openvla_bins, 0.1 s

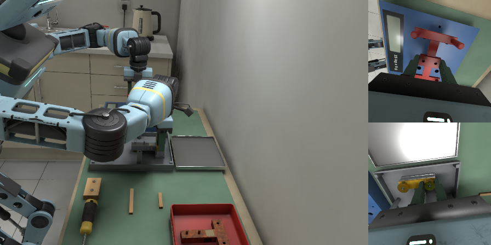R -79 76 1038, -9 89 44, 23 45 -86, 24. L -192 -106 1271, -9 90 44, 99 2 15, 50. Base. Camera 1393, 9 -90 -43

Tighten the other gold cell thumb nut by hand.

128 128 128 123 169 148 0 128 128 128 128 128 128 92 128 128 128
